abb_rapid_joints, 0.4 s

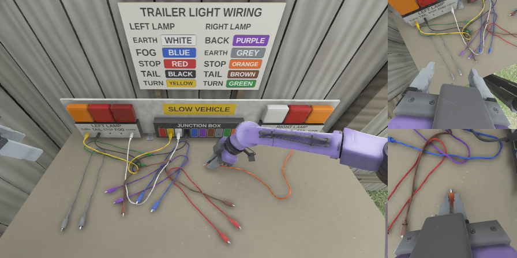R joints 98 41 63 101 -51 -52 -32, 497 -66 36, 0 50 -87, 100 1 0, 11. L joints 152 102 67 122 -25 -135 45, 377 404 302, 32 -20 -93, -54 -84 0, 80. Torso joints 744. Base. Head 0 46. Camera 131 1 620, 69 1 -72, 1 -100 0
T_ROB_R: MoveAbsJ [98.2,41.0,63.4,100.5,-51.2,-51.8,-32.1], vmax, fine, tool0;
T_ROB_R: g_MoveTo 11.1;
T_ROB_L: MoveAbsJ [151.7,101.9,67.3,121.5,-25.5,-134.6,44.8], vmax, fine, tool0;
T_ROB_L: g_MoveTo 79.5;
Set_torso [743.6];
Set_base [0.0,0.0,0.0];
Set_head [0.5,46.4];

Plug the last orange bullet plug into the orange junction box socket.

T_ROB_R: MoveAbsJ [112.1,45.3,55.1,109.1,-62.8,-44.2,-1.1], vmax, fine, tool0;
T_ROB_R: g_MoveTo 0.0;
T_ROB_L: MoveAbsJ [151.7,102.0,67.2,121.6,-25.6,-134.6,44.7], vmax, fine, tool0;
